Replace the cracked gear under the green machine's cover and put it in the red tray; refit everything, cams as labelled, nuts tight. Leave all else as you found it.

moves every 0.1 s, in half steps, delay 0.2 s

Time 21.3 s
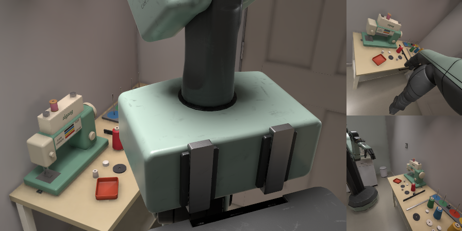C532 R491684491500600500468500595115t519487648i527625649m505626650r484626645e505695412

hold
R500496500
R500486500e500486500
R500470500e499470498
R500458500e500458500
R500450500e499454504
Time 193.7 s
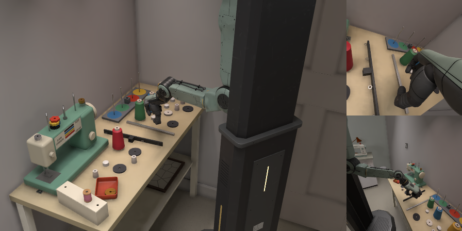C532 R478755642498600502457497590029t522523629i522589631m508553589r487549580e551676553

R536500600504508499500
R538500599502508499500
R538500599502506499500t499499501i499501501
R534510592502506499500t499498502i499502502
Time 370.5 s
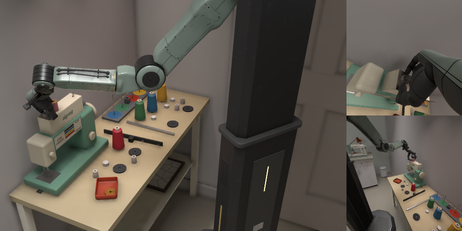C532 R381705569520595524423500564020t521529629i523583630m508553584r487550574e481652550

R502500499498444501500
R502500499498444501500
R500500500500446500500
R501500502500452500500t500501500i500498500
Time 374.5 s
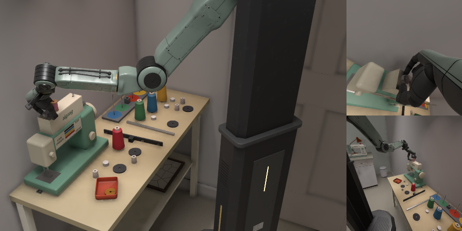C532 R381705569519595524423500563018t521530628i525580630m508554576r487552568e483653551

R502500499500436500500i499501500m500499506r500499505
R500500500498438501500i499500501m500500509r500498508
R501500502498458501500t500504500i499497501
R501500502498484501500t500505500i500493501
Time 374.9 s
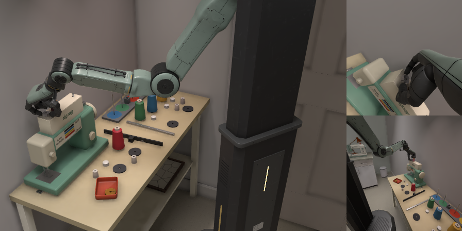C532 R381705569505595531401500514016t522531629i524581630m508552582r487550573e494661556

Ri500495500
R499500498500500500500i500495500
R500502500t501504498i501494497m500500499r500500499
Rt502514493i503485492m500500497r500500497
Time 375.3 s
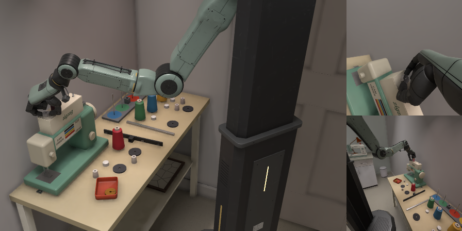C532 R380705569498595531400500495011t522535629i523577631m508553589r487548580e496663558

Rt503524488i505477486m500500496r500500496
Rt503523488m500500496
R500498500500512500500t502521491i504479490m500500496r500500496
R500498500500528500500t502521490m500500496
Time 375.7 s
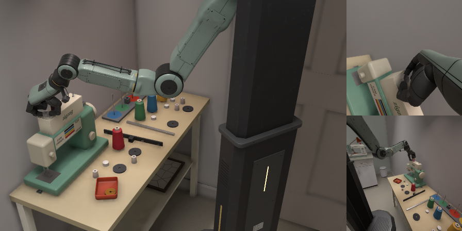C532 R380705569498595531400500495008t523536628i524575630m508553586r487548577e496663558

R499498498500538500500i504479489m500500496r500500497
R499500498500540500500t503524487i503477487m500500496r500501497
R500500500500540500500t505525486i504476486m500500496r500501497
R502500499501540498500i503476486m500500497r500501497
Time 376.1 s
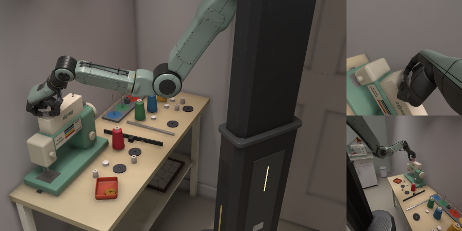C532 R381705569504595531401500513008t521537629i525575630m508553581r487548573e494661556

R501500502501540498500m500501497r500501497
R504500505499542498500i504476487
R504500507499544498500
R504500505501544498500t510525486i503478487r500502499
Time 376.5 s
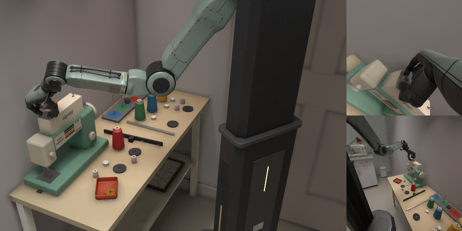C532 R380705568512595528409499541009t517536629i524575630m508553577r487549569e488658553

R504500505501542498500
R506502505499542496500t511524486i501479488
R506502507499544496500
R508500506499544498500i501479489
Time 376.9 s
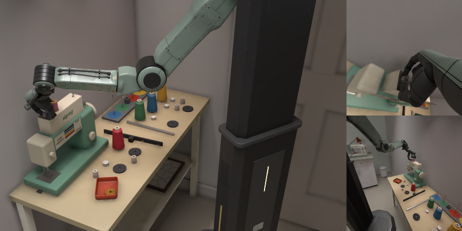C532 R381705568519595523426499567009t519536629i527575630m508554576r487551567e480651550

R511500507499530498500
Rt499519490i502479489
R518496505499504498500t497516492i504479489
Rt494510495i503484492
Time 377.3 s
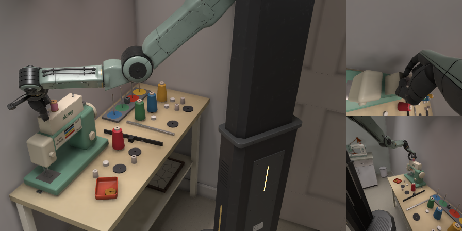C532 R379705568525595517447499585000t529544625i525572629m508554576r487552567e470641548

R521496502t496506496i503486493m500500499
Rt496503498i502490494m500500501r500499501
R517500501498502499500t494494501i499499498m500499506r500498506
Rt493486504i497509500m500499511r500497509
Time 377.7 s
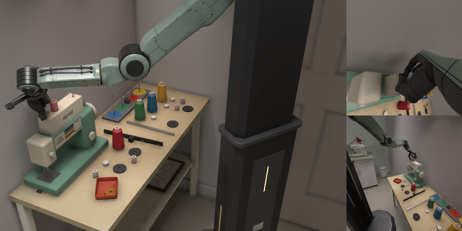C532 R379705569526595517449499586000t532548626i527570630m508554576r487552567e469640547

R518498503498502501500t493485502i498512501m499501509r500500508
Rt491485503i497512502m499500507r500500503
Rt492490501i498505501m500500504r500499505
Rt496496501i499501500m500499503
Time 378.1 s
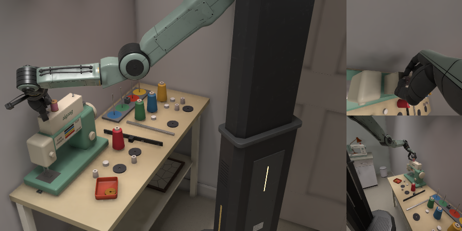C532 R381705568527595516450499587010t527536628i524578629m508553585r487549575e469639547

R495504497t500501500i500499500r500499503
hold
hold
R502500499500484500500t501501500i500499500
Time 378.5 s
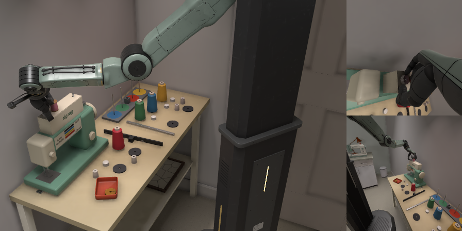C532 R381705569527595516450499587020t520528629i523583630m508553589r487548580e470640548

R501500502500468500500
R502502501500456500500
R502502499500448500500
R502500499500444500500
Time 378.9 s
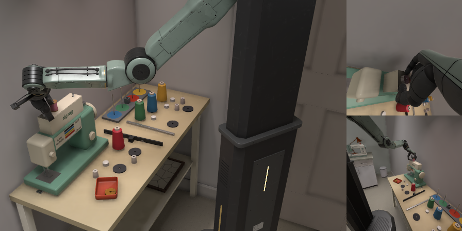C532 R381705569525595519440499580018t522530629i523582631m508552589r487548580e474645548

R502500501498442501500
R501502502498442501500
R501500502500444500500
R501500502500444500500
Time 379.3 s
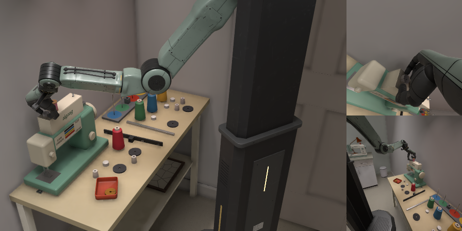C532 R381705569515595527412500548018t522530629i523582630m508552589r487548580e487656552

R500500500498448501500t500501500i500498500
R500500500498468501500t500505500i501495500
Rt500508500
Rt500509500i501495500
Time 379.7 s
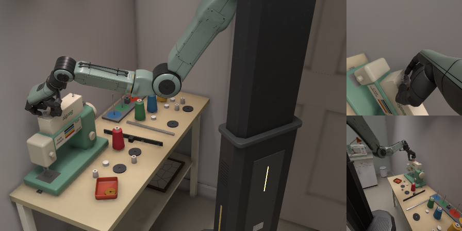C532 R381705569502595531400500507018t522530629i523582630m508552589r487548580e495662557

Rt500502500i499500500
Rt501505496i501491496m500500499r500500498
Rt502515491i503482490m500500496r500500496
Rt503520489i505478488
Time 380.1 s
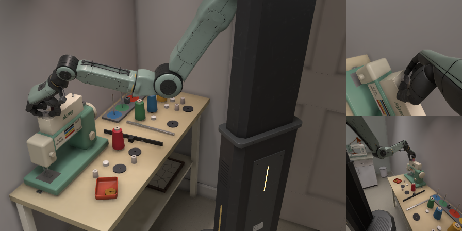C532 R381705569501595531400500503010t522536630i523578631m508552589r487548580e496662558

R500500500500504500500t502515493i503484492m500500496r500500496
R502498499500518500500t501514495i503486495m500500496r500500497
R502498499500532500500t501511496i502489496r500500497
R501500502502540499500t501512494i502487494m500500496r500500497
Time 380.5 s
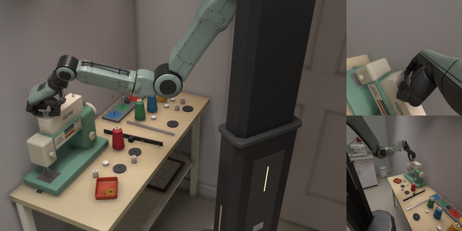C532 R380705569501595531400500504008t523536628i524575629m508553585r487548576e496662557

R501500502501542498500t502513494i502486494m500500496r500501497
R500500500499540498500t503515493i502485493r500501497
R502500501500540500500t504518491i503482491m500500497r500501497
R503500503500542500500t505521489i503480489m500501497
